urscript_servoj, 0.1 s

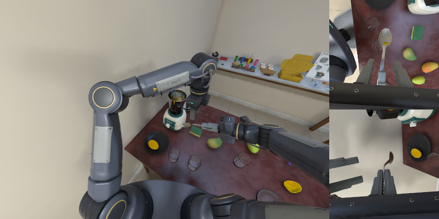R joints 72 -10 48 128 63 64 -32, 374 -150 1157, 43 79 -43, -22 -37 -90, 2. L joints -19 48 55 66 139 -99 129, 404 -99 1203, -4 -7 -100, 87 -50 0, 40. Torso joints 568. Base. Head 6 46. Camera 53 7 1583, 69 7 -72, 10 -100 0
servoj([1.2544, -0.1770, 0.8464, 2.2425, 1.0965, 1.1198, -0.5599]) # right
rq_move(250) # right
servoj([-0.3366, 0.8359, 0.9628, 1.1501, 2.4197, -1.7285, 2.2439]) # left
rq_move(161) # left
set_torso([0.568])
set_base([0.000, 0.000, 0.0000])
set_head([0.0982, 0.8006])

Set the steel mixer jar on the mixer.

servoj([1.2564, -0.1691, 0.8485, 2.2387, 1.0932, 1.1162, -0.5587]) # right
rq_move(254) # right
servoj([-0.3400, 0.8408, 0.9607, 1.1439, 2.4175, -1.7296, 2.2420]) # left
set_base([-0.033, 0.041, -0.0318])
set_head([0.0956, 0.7998])
